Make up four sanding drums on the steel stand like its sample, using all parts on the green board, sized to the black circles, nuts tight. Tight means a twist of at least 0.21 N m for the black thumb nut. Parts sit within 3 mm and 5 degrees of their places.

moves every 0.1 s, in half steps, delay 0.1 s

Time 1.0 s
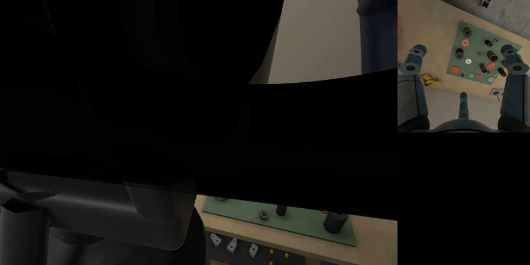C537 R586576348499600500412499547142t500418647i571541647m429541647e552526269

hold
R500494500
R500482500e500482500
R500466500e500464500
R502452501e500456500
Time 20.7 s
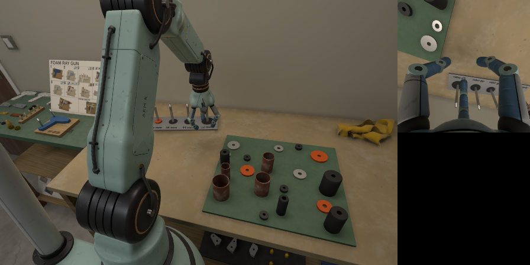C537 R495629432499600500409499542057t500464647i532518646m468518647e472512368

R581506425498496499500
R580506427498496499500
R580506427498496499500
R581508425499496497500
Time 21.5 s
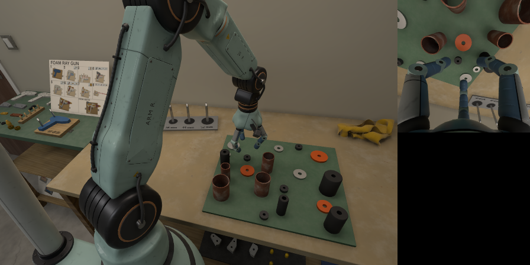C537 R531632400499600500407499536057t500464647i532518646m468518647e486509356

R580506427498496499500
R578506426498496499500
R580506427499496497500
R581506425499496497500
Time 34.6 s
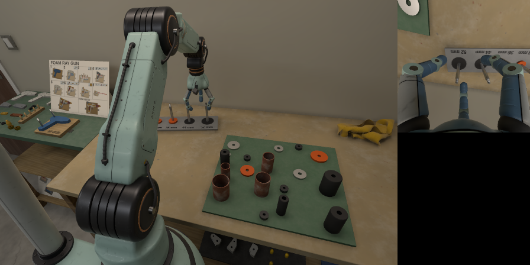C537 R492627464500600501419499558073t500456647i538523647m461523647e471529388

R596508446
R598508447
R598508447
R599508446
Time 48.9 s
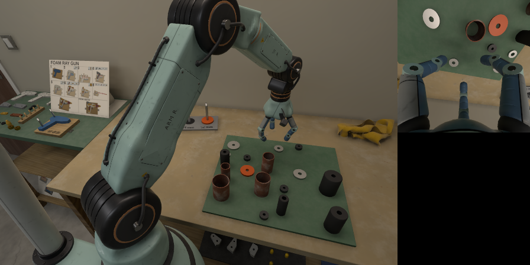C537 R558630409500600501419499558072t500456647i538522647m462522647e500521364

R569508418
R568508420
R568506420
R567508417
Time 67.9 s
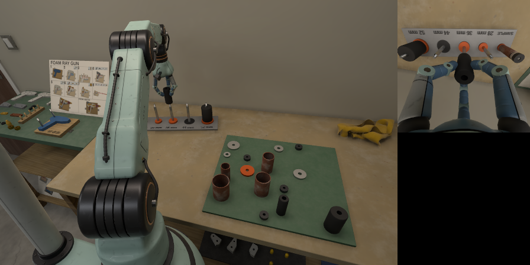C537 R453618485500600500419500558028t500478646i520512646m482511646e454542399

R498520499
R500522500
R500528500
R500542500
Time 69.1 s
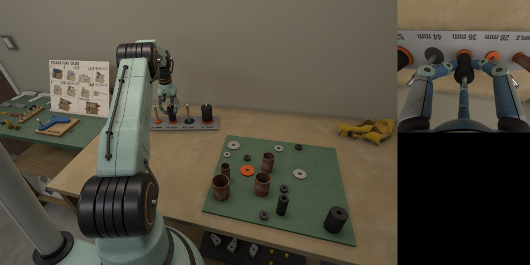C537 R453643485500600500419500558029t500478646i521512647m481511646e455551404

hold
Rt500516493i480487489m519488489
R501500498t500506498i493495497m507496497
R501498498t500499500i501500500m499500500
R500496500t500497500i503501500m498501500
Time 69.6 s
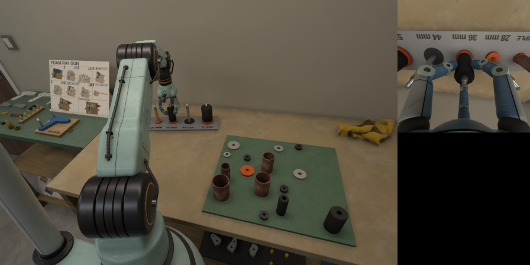C537 R453644485500600500419500558031t500478646i521512647m480512647e455551404

R498486499t500495500i504502500m496502500
R498474499t500491500i506503500m493504500
R500456500t500493500i504503500
R504440498t500496500m496502500
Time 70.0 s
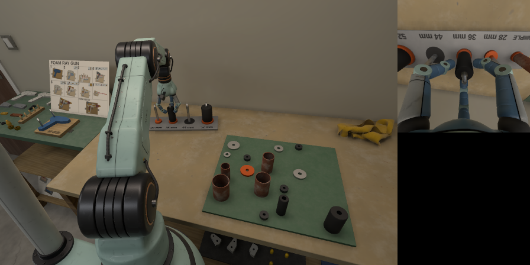C537 R452640485500600500419500558043t500471647i526515647m475515647e455550403

R515430479
R529432457
R545456434
R557486418
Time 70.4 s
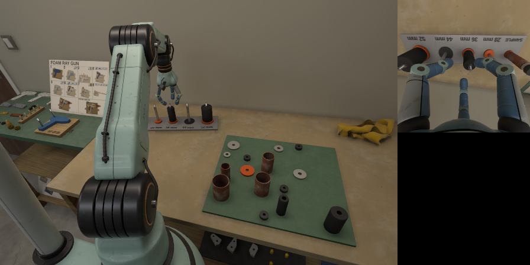C537 R457626479500600501419499558048t500468646i527516647m472516647e456539397

R561502411
R562506409
R562506409
R561506411
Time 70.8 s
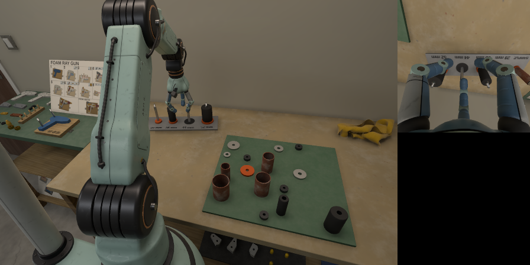C537 R471626459499600501419499558048t500468646i528516647m472516647e462523384

R563506412
R563506412
R561506411
R562506409
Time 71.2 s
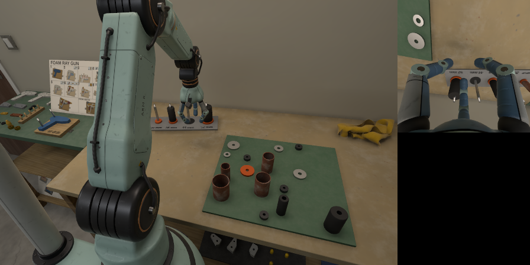C537 R485627440499600501419499558048t500468646i528516647m472516647e468514373

R562506409
R561506411
R560506413
R564506410
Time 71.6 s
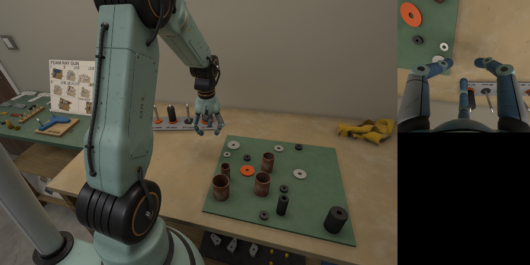C537 R499629420499600501419499558048t500468646i528516647m472516647e472508362

R562506409
R561506411
R561506411
R563506412
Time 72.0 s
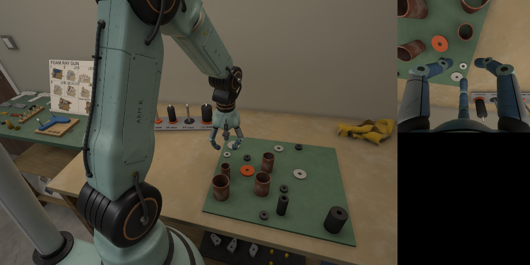C537 R514630401499600501419499558048t500468646i528516647m472516647e476505354

R564508410
R563508412
R564506410
R562506409497500498500
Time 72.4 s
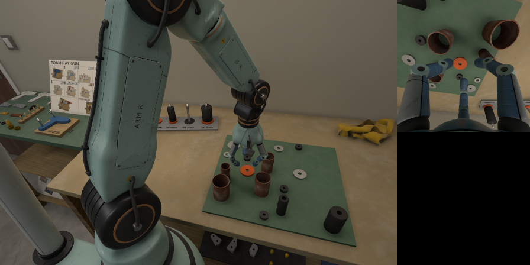C537 R528632381499600501419499558048t500468646i528516647m472516647e481504347

R561506411
R563506412
R558506421
R551506428
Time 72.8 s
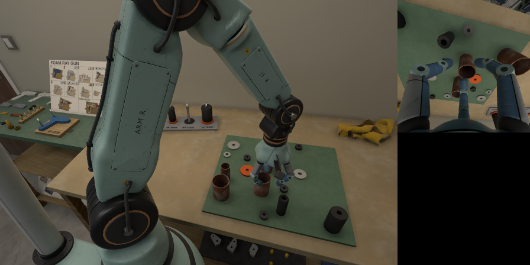C537 R541633362499600501419499558048t500468646i528516647m472516647e487504342

R538504449
R524502468
R511500486
hold
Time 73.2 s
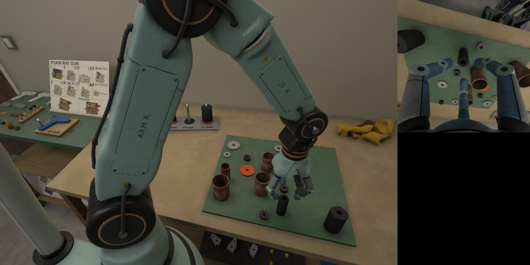C537 R549634352500600500419500558048t500468646i528516647m472516647e493506338

hold
hold
hold
hold
R500518500t500502500i497498499m503498499
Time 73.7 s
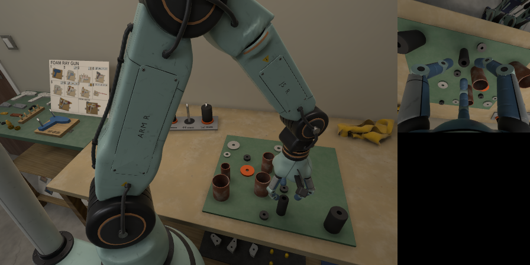C537 R549634352500600500419500558048t500468646i528516647m472516647e493506338

R502536501t500507498i490494497m510494497
R502546501t500503499i496497499m504498499
R500546500t500508498i490494497m510494497
R499538502t500498501i504502501m496502501
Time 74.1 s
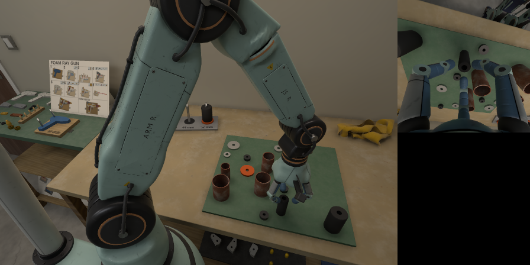C537 R549640352500600500419500558035t500473645i521512645m479512645e497509340

R499526502m496502502
R500512500i506504502
hold
hold
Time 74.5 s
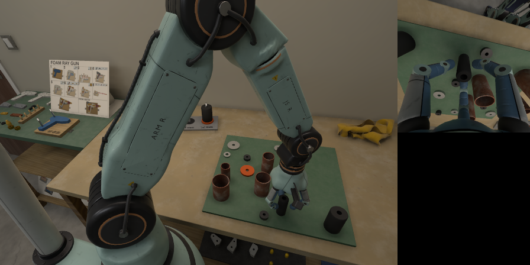C537 R549646352500600500419500558040t500472646i524514646m476514646e501511341

R500500500t500504500i496498500m505497500
hold
Rt500504500
Rt500504500i496498500m505497499
Rt500504500i496498500m505497499
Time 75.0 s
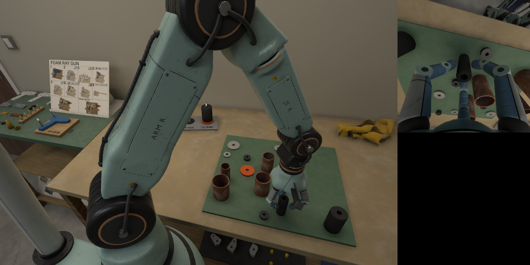C537 R549646352500600500419500558033t500475646i521513646m480512647e501511341

Rt500504500i496498500m505498500
Rt500504500i496497500m504498500
Rt500501500i499499500m501500500
Rt500507497i489494495m510494494
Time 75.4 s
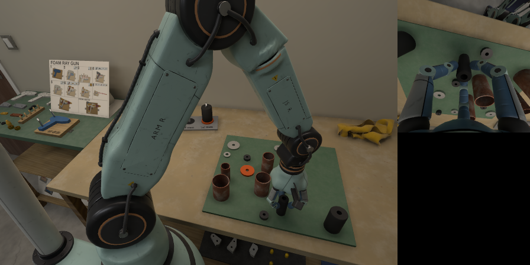C537 R549646352500600500419500558025t500479647i518511647m483510647e501511341

Rt500515492i480488488m520488487
Rt500520489i474485482m525485482
R500496500i475485484m524486484
R500490500i476486484
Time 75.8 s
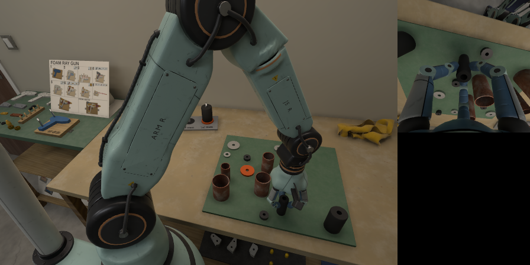C537 R549646352500600500419500558021t500481645i516510645m485508645e501511341

R500482500i477486485m524487485
R500474500
R500456500t500518491
R499438502
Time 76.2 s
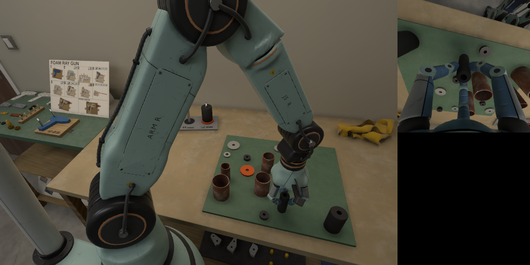C537 R549641352500600500419500558020t500481645i516510645m485508645e499510340

R493422507
R484412518
R462432543
R445462567
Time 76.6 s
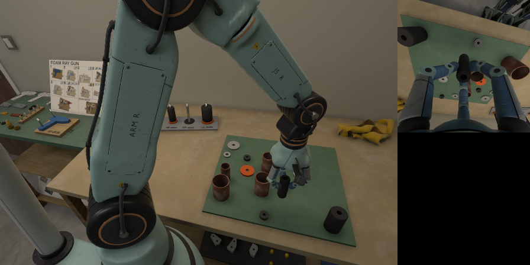C537 R546624355501600500419500558020t500481645i516510645m485508645e487503337

R437484581499498502500
R433492583
R432496585502498501500
R431496582
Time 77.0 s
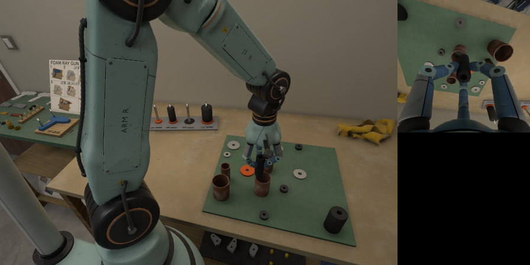C537 R532620372501600499418501558020t500481645i516510645m485508645e476500339

R431496582502498501500
R433498583
R433498583503498502500
R433496583
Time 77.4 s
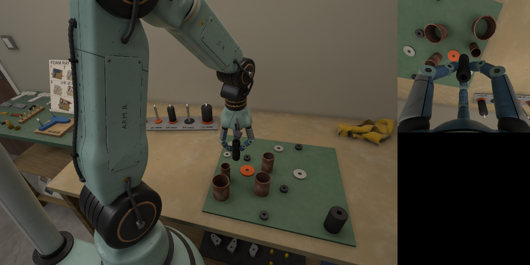C537 R517620390501600499417501556020t500481645i516510645m485508645e471500342

R433496583501498503500
R432498585
R432498585502498501500i478485485m524488484
R432496585
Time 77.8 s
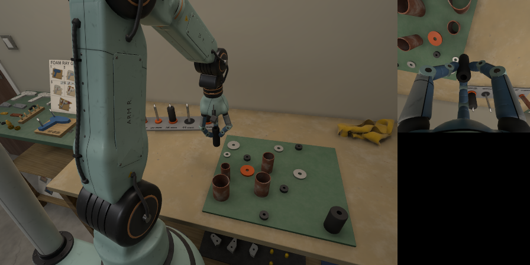C537 R501618408501600499417501555020t500481645i516510645m485508645e469501348

R433496583
R433498583
R433498583502498501500
R430496584
